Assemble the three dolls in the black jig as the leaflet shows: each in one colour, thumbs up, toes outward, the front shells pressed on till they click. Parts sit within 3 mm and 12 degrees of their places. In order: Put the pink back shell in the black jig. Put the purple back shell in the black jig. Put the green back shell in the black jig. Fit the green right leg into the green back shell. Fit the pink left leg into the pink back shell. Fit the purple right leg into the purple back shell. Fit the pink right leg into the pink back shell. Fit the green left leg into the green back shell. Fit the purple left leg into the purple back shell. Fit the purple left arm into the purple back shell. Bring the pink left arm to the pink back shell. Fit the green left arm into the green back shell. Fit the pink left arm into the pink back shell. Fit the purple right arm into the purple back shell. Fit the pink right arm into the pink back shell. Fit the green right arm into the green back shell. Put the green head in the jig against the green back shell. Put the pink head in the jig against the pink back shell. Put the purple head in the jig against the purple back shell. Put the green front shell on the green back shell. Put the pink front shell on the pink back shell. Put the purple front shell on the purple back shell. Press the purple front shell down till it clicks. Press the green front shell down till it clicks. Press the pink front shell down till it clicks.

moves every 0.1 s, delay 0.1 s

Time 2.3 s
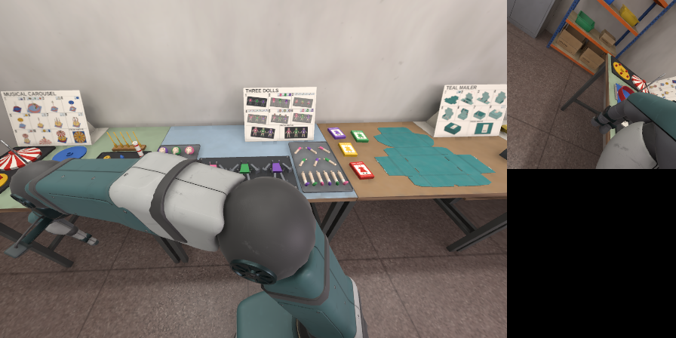C543 R390605305500600500404500528096t515488623i521606624m504606625e503541277 E495544

hold
Rm500498500
Ri498500500m500481499
Ri496500500m500456485
Ri495500500m501445462
Rm502459456
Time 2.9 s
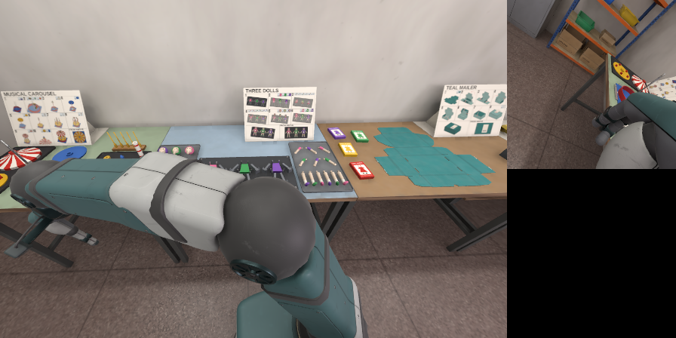C543 R390605305500600500404500528081t515488623i518606624m504562609e503541277 E495544

Ri498500500
Rm501496487
Rm501499493
Rm500500495
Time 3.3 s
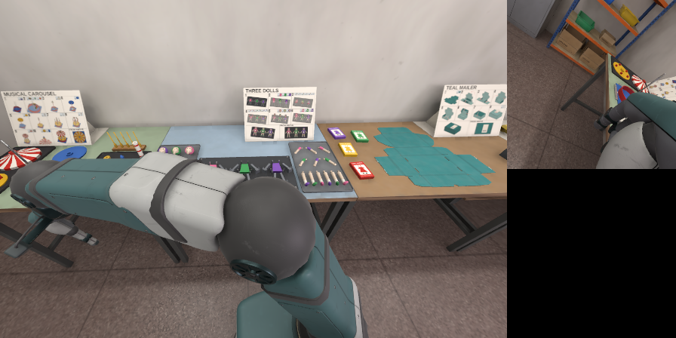C543 R390605305500600500404500528072t515488623i516605624m506544578e503541277 E495544

hold
hold
Re499495500
Re499492500
R500501500e498489500
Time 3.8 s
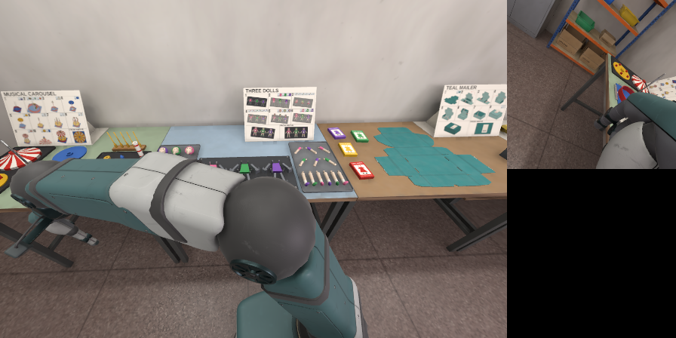C543 R390606305500600500404500528072t515488623i516605624m506544574e503541277 E495544

Re498489501
Re498487501
Re498486501
Re497484501
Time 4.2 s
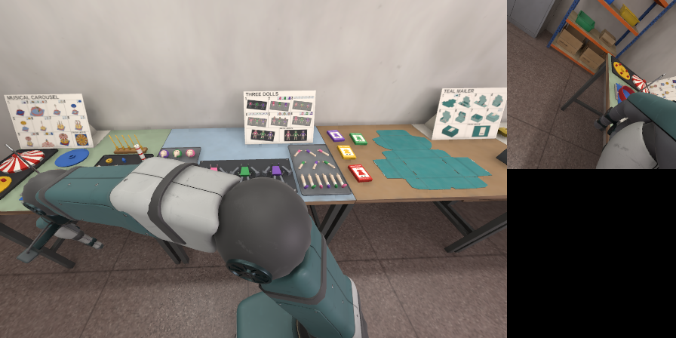C543 R389611305500600500404500528072t515488623i516605624m506544574e502542277 E495544

Re496482501
Re495481501
Re495481502
Re495481502
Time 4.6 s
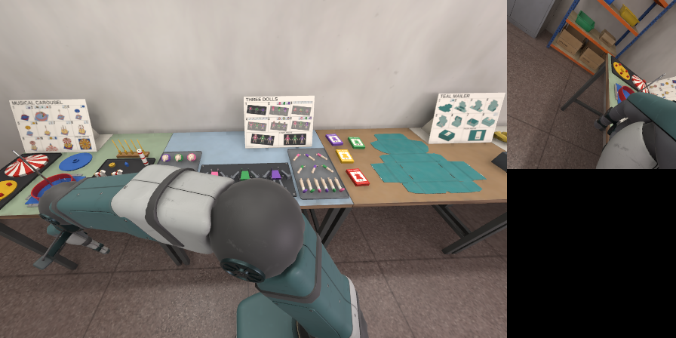C543 R389620305500600500404500528072t515488623i516605624m506544574e500542278 E495544

Re494481502
Re494481502
Re493482502
Re493482502
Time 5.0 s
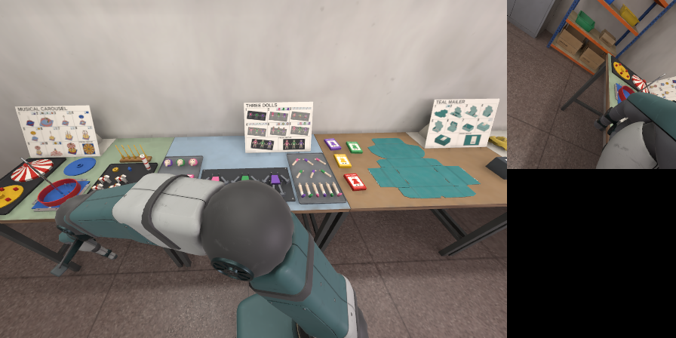C543 R389629305500600500404500528072t515488623i516605624m506544574e497544279 E495544

Re493482502
Re493483502
Re493484502
Re493484502
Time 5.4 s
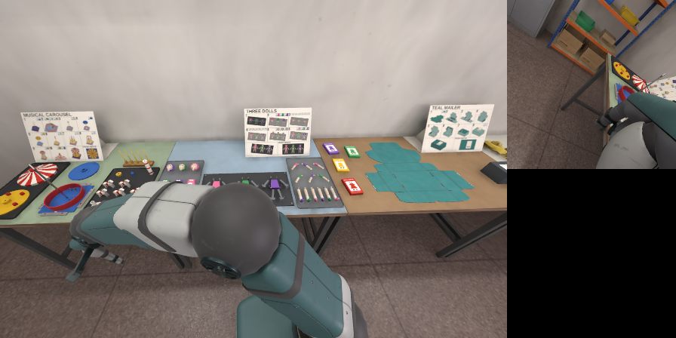C543 R390638305500600500404500528072t515488623i516605624m506544574e494546279 E495544

Re492484502
Re493486502
R501500500e494489502
Re496491501
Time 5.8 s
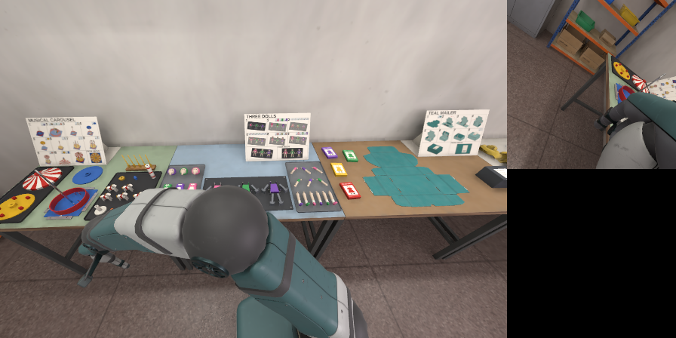C543 R390647305500600500404500528072t515488623i516605624m506544574e491548280 E495544

R500498500e497492501
Re497494501
hold
hold
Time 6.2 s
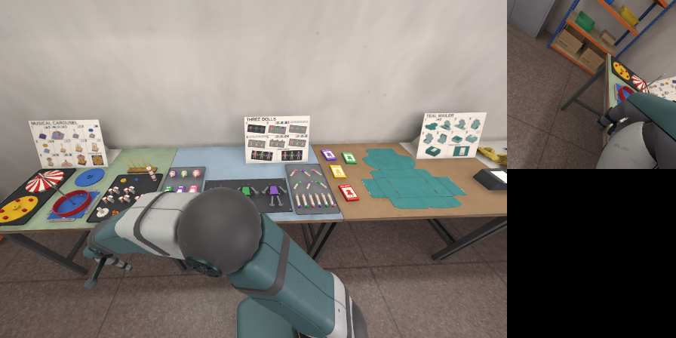C543 R389650305500600500404500528072t515488623i516605624m506544574e490550281 E495544

hold
hold
hold
R503505492500499500500t500504501i500496501
R507512483500497500500t500512501i499489501
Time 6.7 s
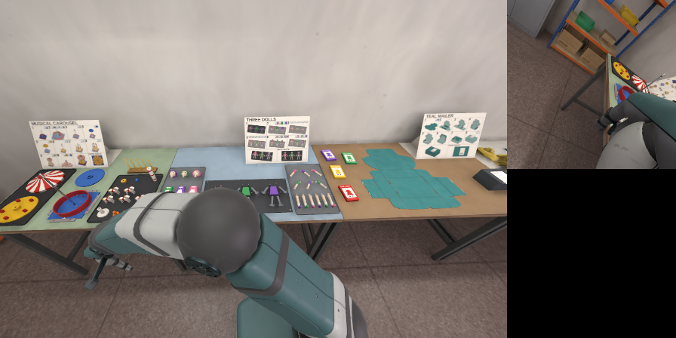C543 R390650305500600500404500528072t515488623i516605624m506544574e490550280 E495544

R512522470500495500500t500508501i500492501
R516529460500493500500t500506500i500494500
R519534456500492500500t500503501i500496501
R521534456500492500500t500513501i500486501m500500498
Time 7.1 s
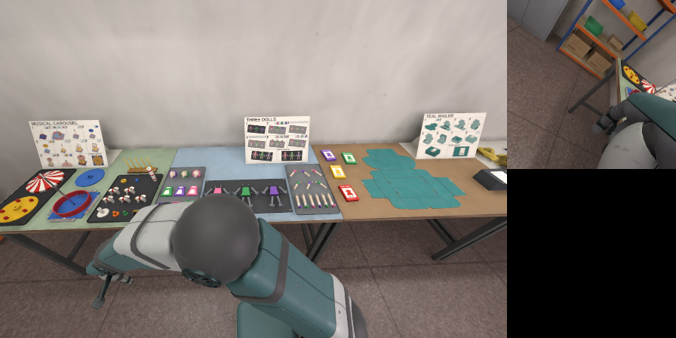C543 R395660293500600500402500520056t515498624i515595625m506544574e489550276 E495544

R523534457500493500500t500505501i500494501m500500499
R524534457500493500500t500511500i500489500m500500498
R524534459500492500500t500495499i500507499m500500501
R524532462500493500500i500508499
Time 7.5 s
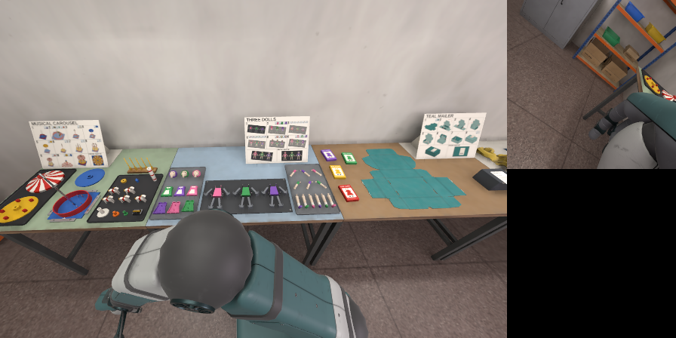C543 R404674276500600500400500509041t515508625i515584626m506544573e486552271 E495544

R520526470500494500500
R514518479500496500500
R507509488
R503503495
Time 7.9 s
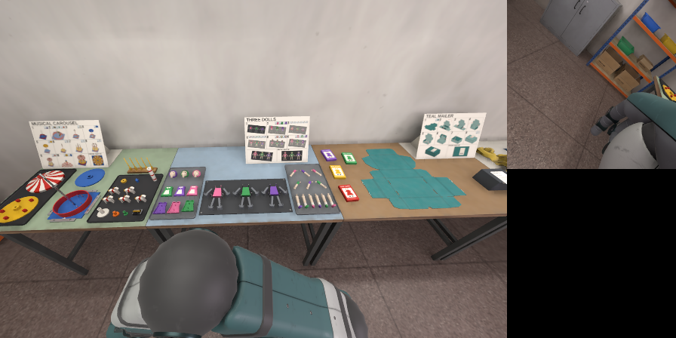C543 R412684266500600501400500502052t515501624i515593625m506544574e483554267 E495544

hold
hold
hold
B501500496
R500499500500500500500 B503500490
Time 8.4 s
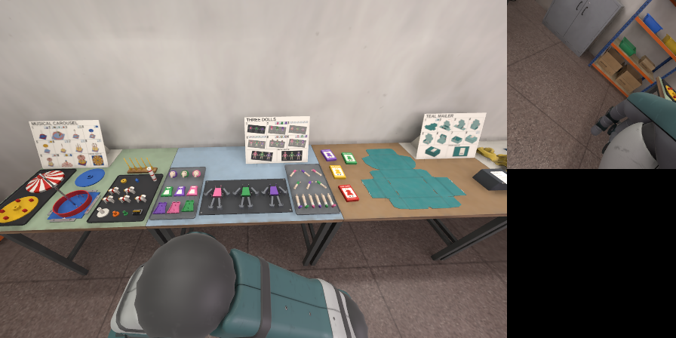C543 R412684265500600500400500502053t515501624i515593625m506544574e483554267 E495544

B504500482
B506500475
B508500467
R500500501 B511500460
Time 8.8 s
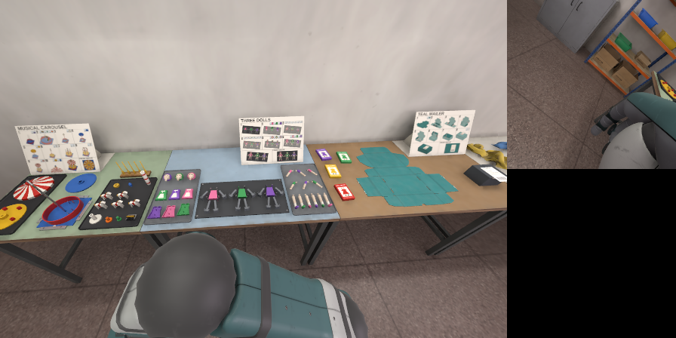C543 R412684265500600500400500502053t515501624i515593625m506544574e483554269 E495544

B512499453
B514499446
B515499441
B516499436
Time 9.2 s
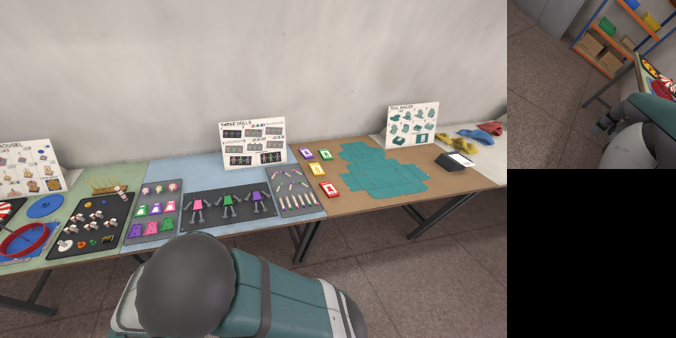C543 R412684265500600500400500502053t515501624i515593625m506544574e483554270 E495544

R501500501 B517499431
B519499426
B520499422
B521498418
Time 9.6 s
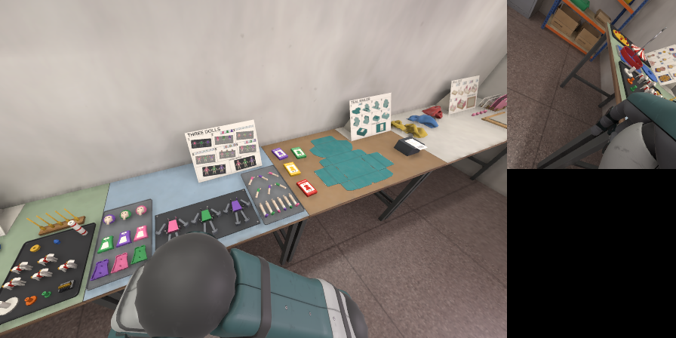C543 R412684265500600500400500502053t515501624i515593625m506544574e483554270 E495544

B522498415
B522498413
B522498412
B523498410
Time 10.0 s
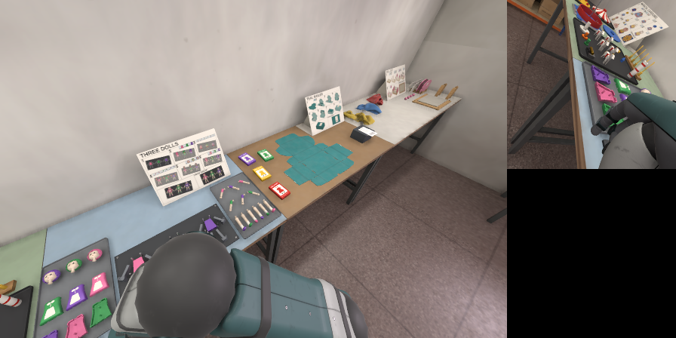C543 R412684265500600500400500502053t515501624i515593625m506544574e483554270 E495544

B523498411
B523498411
B522498412
B522498414
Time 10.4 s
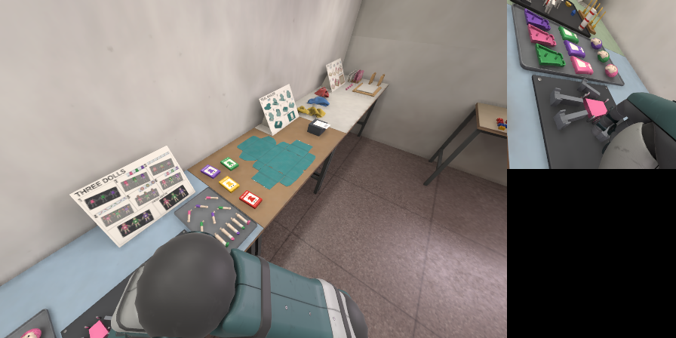C543 R412684265500600500400500502053t515501624i515593625m506544574e483554270 E495544

B522498416
B521498419
B520498422
B519498426
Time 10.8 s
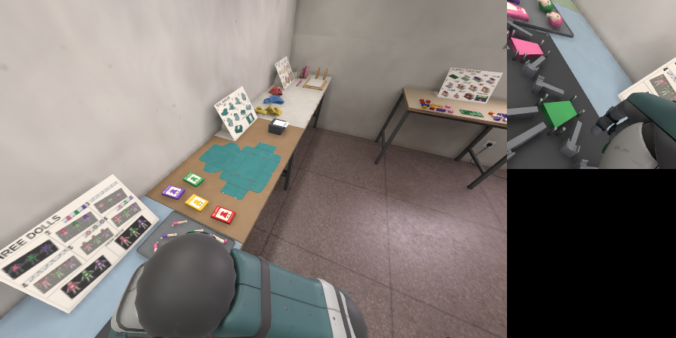C543 R412684265500600500400500502053t515501624i515593625m506544574e483554270 E495544

B518498430
B516499436
B515499442
B513499447
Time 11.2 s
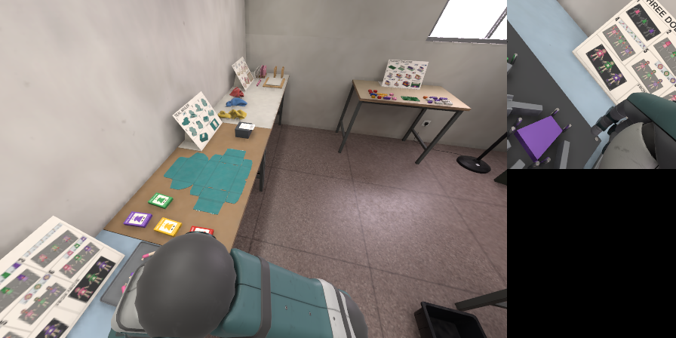C543 R412684265500600500400500502053t515501624i515593625m506544574e483554269 E495544

B512499453
B510499459
R500499499 B508499467
B506499474
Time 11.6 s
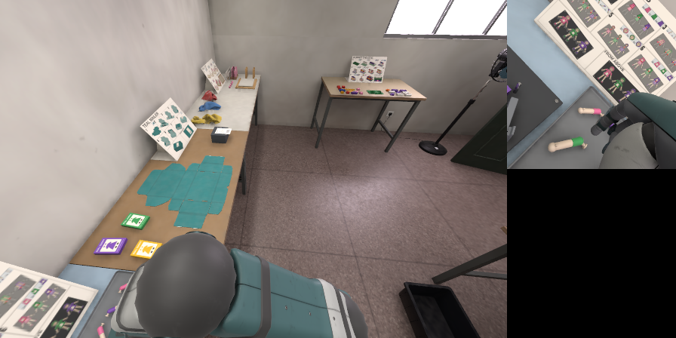C543 R412684265500600500400500502053t515501624i515593625m506544574e483554268 E495544

B505499482
R500500500 B503499489
B500499496
R500500499 B495499499
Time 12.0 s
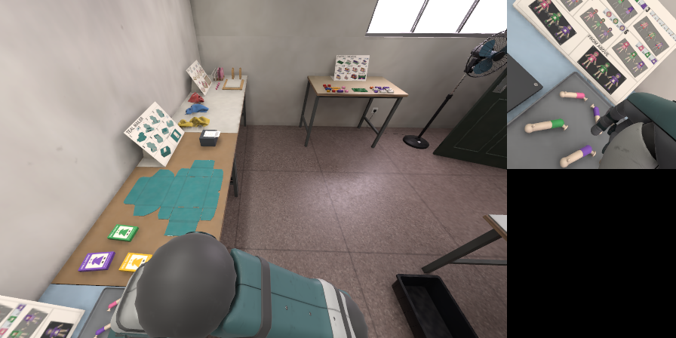C543 R412684265500600500400500502053t515501624i515593625m506544574e483554267 E495544

B489499499
B482499498
B476499497
B469500495
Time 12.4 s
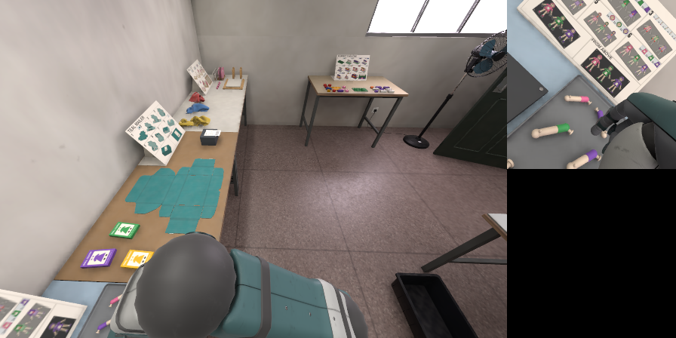C543 R412684265500600500400500502053t515501624i515593625m506544574e483554265 E495544

B463500493
B457500494
B452500495
B447500494
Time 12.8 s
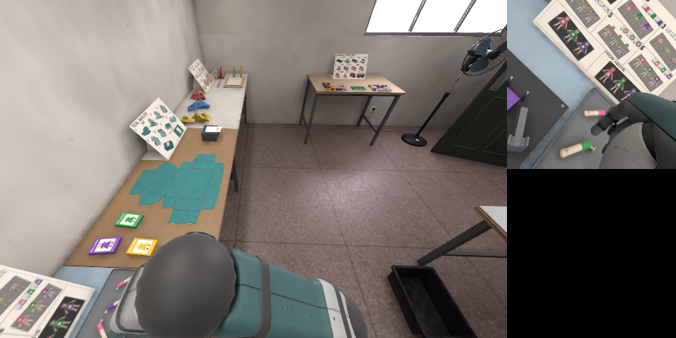C543 R412684265500600500400500502053t515501624i515593625m506544574e483554264 E495544

B442501494
B438501494
B434501496
B430501497
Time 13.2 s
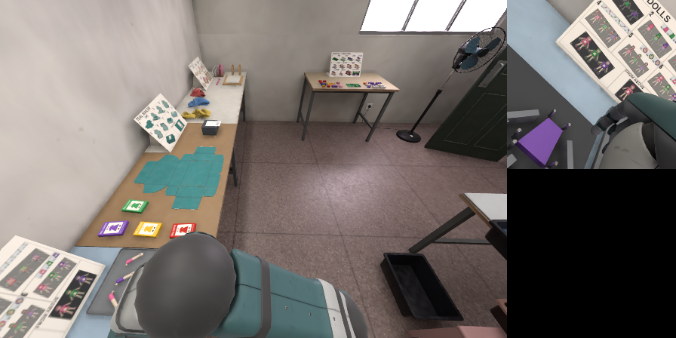C543 R412684265500600500400500502053t515501624i515593625m506544574e483554263 E495544

B427501497
B425501498
B424501499
B422501500
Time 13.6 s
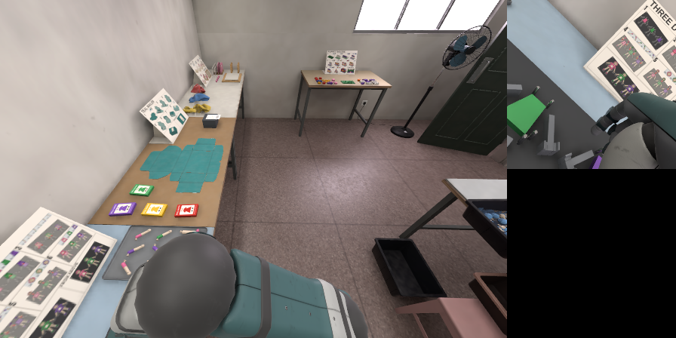C543 R412684265500600500400500502053t515501624i515593625m506544574e483554263 E495544

B422501500
B421501501
B423501501
B423501501
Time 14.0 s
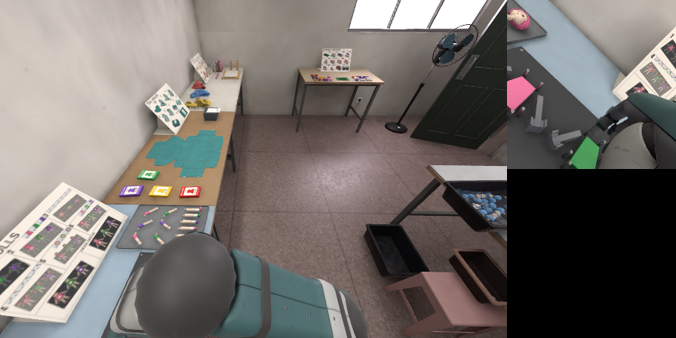C543 R412684265500600500400500502053t515501624i515593625m506544574e483554263 E495544

B426500501
B427500502
B431500501
B434500500
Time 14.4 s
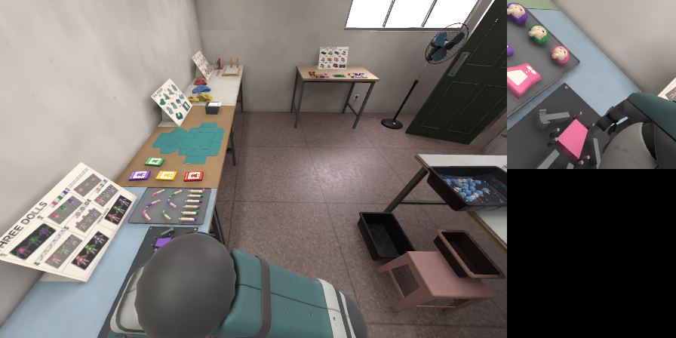C543 R412684265500600500400500502053t515501624i515593625m506544574e483554264 E495544

B438500500
B443500500
B448500499
B452500499
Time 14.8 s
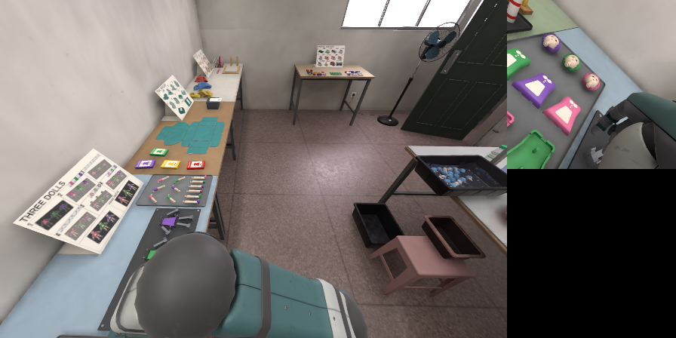C543 R412684265500600500400500502053t515501624i515593625m506544574e483554265 E495544

B458500500
B464500500
B471500500
B477500500
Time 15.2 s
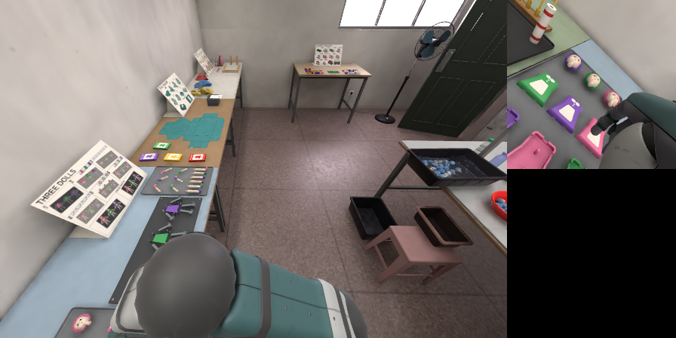C543 R412684265500600500400500502053t515501624i515593625m506544574e483554266 E495544

B483500500
B490500500
hold
hold
